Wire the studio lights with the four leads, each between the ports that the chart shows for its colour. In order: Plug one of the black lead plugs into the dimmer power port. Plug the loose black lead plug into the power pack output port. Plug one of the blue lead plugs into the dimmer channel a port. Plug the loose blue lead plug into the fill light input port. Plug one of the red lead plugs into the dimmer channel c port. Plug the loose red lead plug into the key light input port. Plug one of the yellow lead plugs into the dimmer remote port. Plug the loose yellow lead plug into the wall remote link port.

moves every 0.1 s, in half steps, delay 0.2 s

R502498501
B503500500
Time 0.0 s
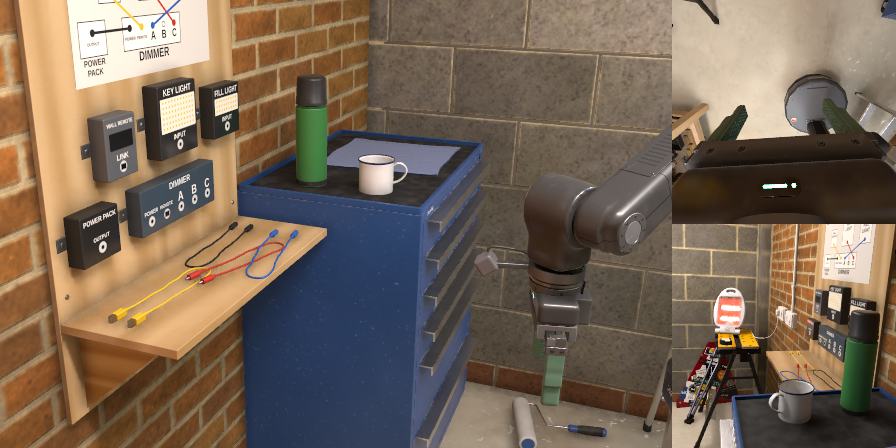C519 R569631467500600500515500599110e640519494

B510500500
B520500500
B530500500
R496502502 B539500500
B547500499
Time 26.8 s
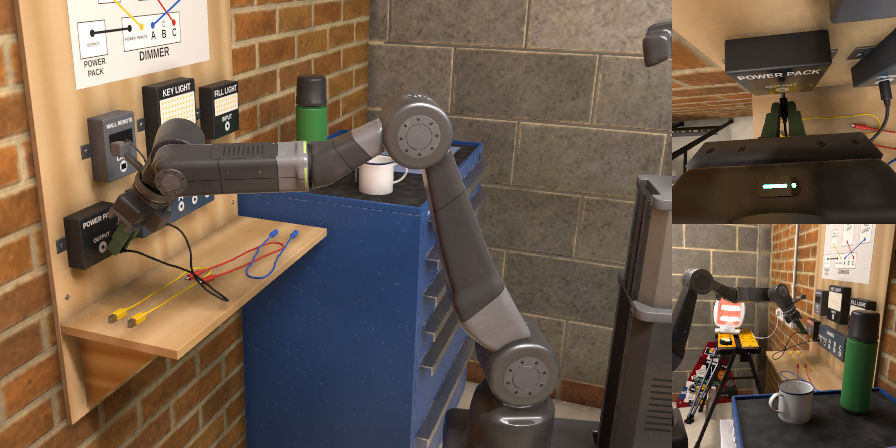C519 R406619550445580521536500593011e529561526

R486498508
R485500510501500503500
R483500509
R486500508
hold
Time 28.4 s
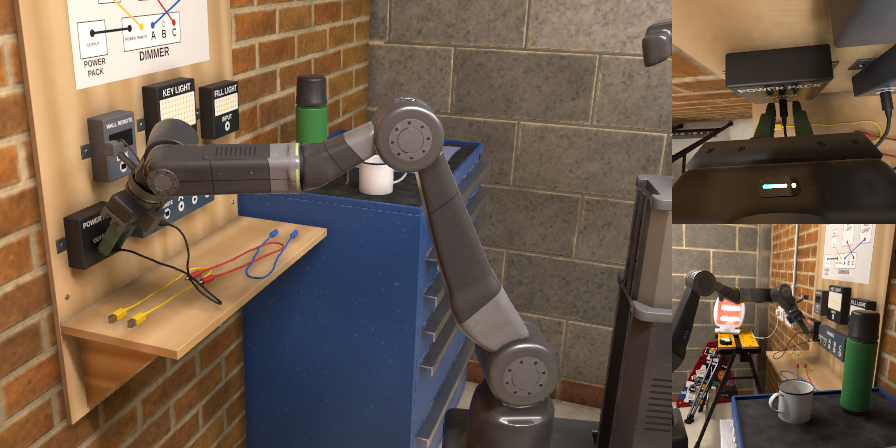C519 R403619551444580522536500593024e527562527

R513486501500510500500
R524484507500516500500
R538484518500522500503
R553490536500528500500
R562496553499532502500
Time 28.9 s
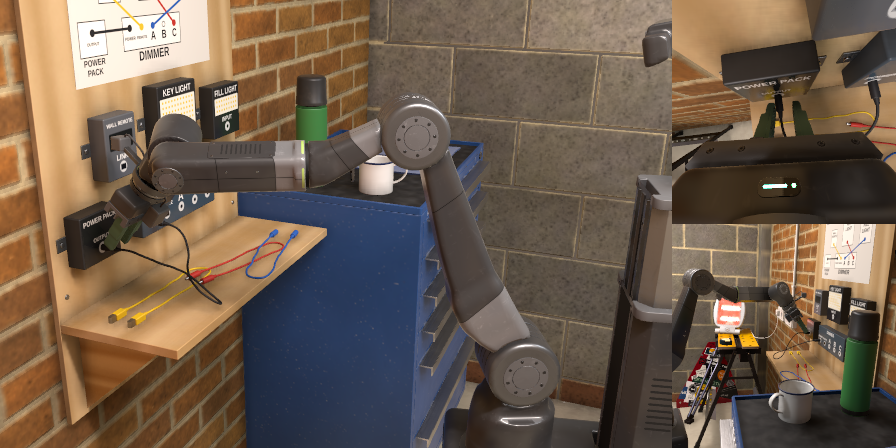C519 R408616553448580528547500588024e530560526

R569506568498534499500
R571512577498534499500
R570512583500534500500
R569510585500534500500
R565506587498536499500
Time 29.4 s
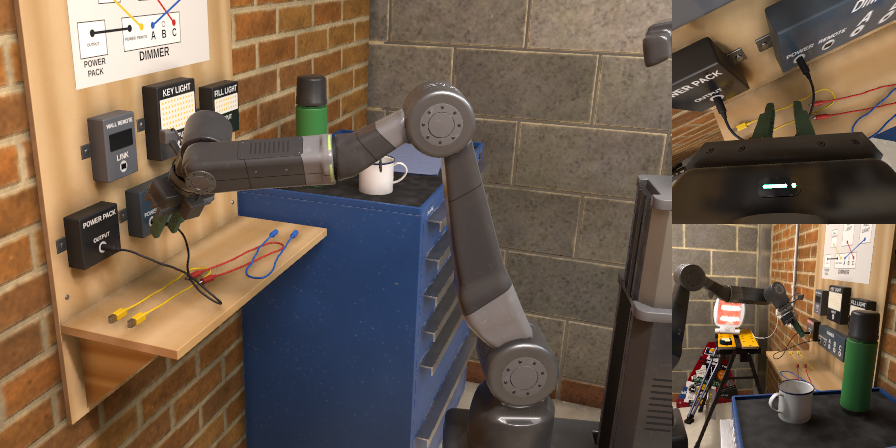C519 R426618572458581542572501569027e539556530

R561504589499536497500
R558502590501534498500
R558502590500534500500
R558502590500534500500
R558502590499534497500
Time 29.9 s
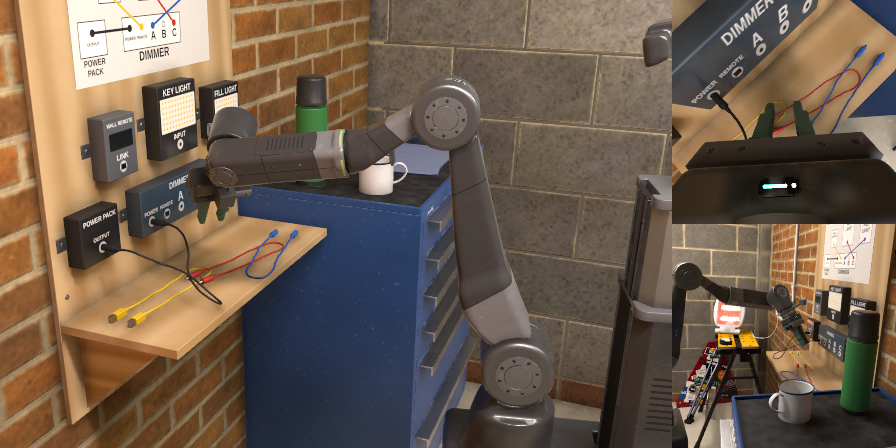C519 R443620597475581553591501542027e542556535

R556506591498534499500
R552514589500534500500
R548524588501534498500
R541530587501534498500
R535536586500534500500
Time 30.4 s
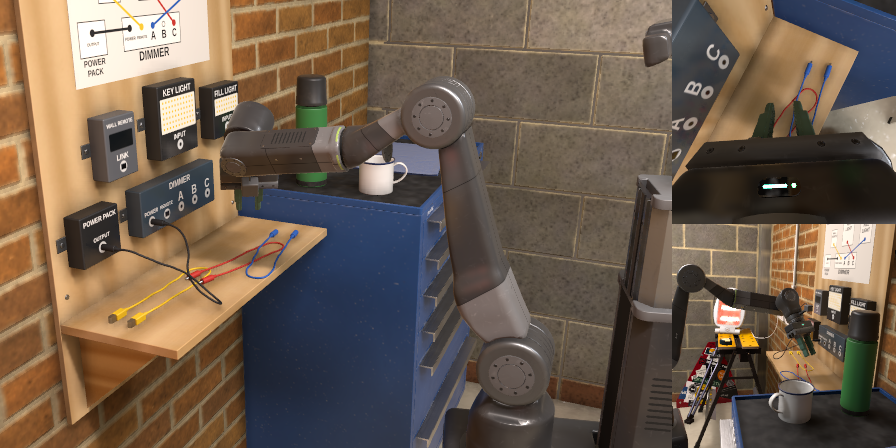C519 R457623623494582557600500510027e538558544

R530540578500532500500
R524540561500530500500
R519538539500526500500
R512532519500520500500
R506526506500516500500
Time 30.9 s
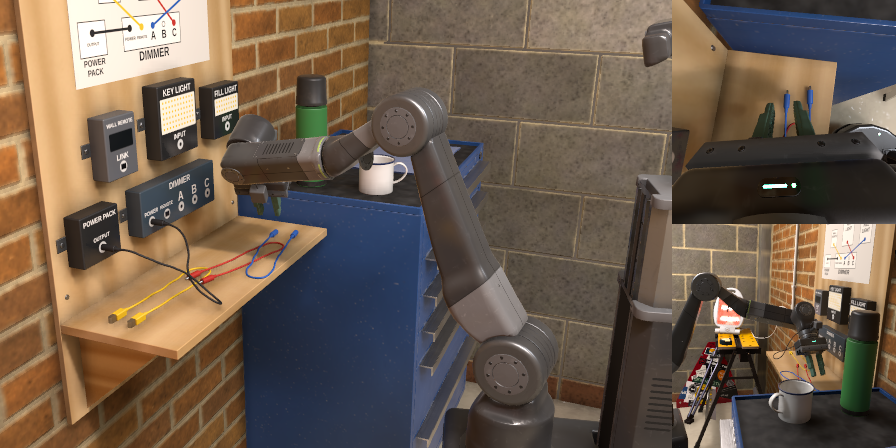C519 R465635642511583555598500480027e529565555

R504518500501510498500
R504512498501506498500
hold
hold
hold
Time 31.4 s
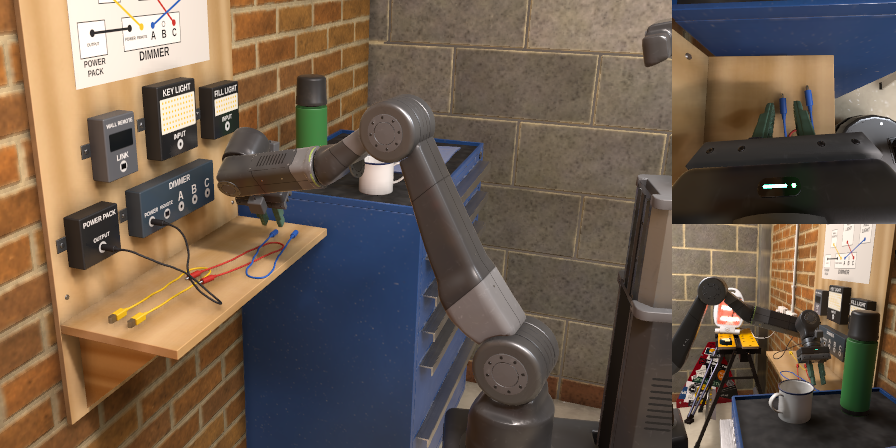C519 R466640643517582554596499471027e525567557

hold
hold
R501498498
hold
R499498497
hold
R502498497
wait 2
R502504501
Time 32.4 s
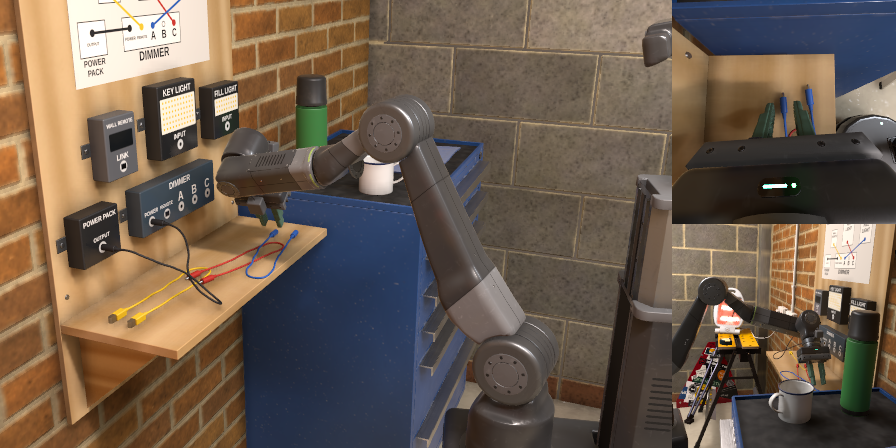C519 R465640643517582554596499471027e525567557

R502512501
R502520504
R504526505502500501500
R504522505
R502514504
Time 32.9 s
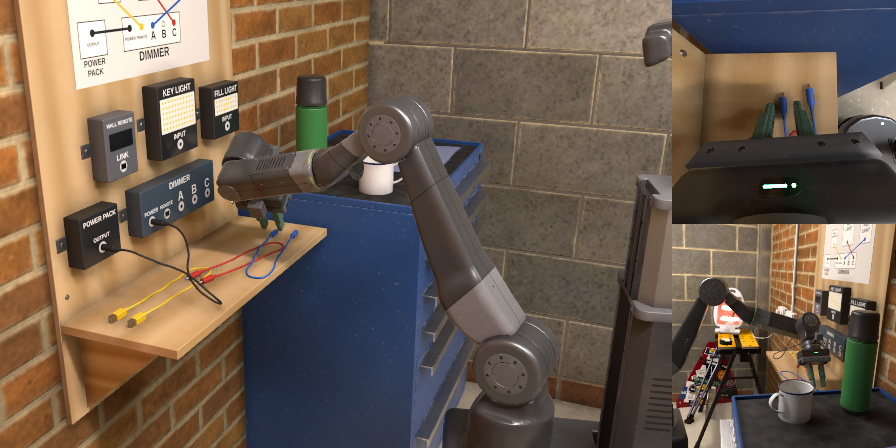C519 R466644644516582554596500471027e524568558

R502506501
hold
hold
R501498498500500500473
hold
